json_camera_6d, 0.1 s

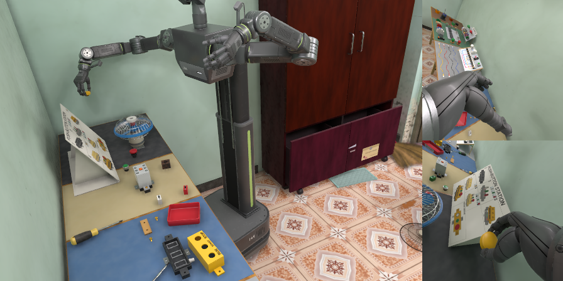R -666 -257 1796, 9 87 49, -27 50 -82, 32, tips 13 16 105, 20 61 105, 5 62 105, -8 36 47, -18 35 43. L -16 -277 1049, -95 24 20, -5 -76 65, 81, tips 13 10 103, 18 -89 104, 3 -89 105, -11 -90 102, -24 -88 86. Base. Camera 891, -9 -87 -49
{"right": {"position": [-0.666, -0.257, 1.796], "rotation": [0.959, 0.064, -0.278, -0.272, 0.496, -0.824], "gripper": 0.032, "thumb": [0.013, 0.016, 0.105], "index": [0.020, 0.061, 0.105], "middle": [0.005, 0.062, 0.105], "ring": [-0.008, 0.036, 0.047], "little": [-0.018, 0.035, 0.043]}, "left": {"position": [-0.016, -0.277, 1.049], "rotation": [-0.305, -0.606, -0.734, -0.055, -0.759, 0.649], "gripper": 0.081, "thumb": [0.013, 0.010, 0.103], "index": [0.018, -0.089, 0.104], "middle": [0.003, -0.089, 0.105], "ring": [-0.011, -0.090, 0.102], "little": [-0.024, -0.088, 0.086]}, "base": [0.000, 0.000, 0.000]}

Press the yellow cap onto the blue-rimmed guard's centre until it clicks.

{"right": {"position": [-0.617, -0.255, 1.775], "rotation": [0.995, -0.046, -0.093, -0.058, 0.498, -0.865], "gripper": 0.017, "thumb": [0.016, 0.047, 0.094], "index": [0.018, 0.044, 0.101], "middle": [0.004, 0.045, 0.100], "ring": [-0.008, 0.035, 0.048], "little": [-0.018, 0.035, 0.043]}, "left": {"position": [-0.016, -0.277, 1.048], "rotation": [-0.305, -0.607, -0.734, -0.054, -0.759, 0.649], "gripper": 0.081, "thumb": [0.013, 0.010, 0.103], "index": [0.018, -0.089, 0.104], "middle": [0.003, -0.089, 0.105], "ring": [-0.011, -0.090, 0.102], "little": [-0.024, -0.088, 0.086]}, "base": [0.000, 0.000, 0.000]}
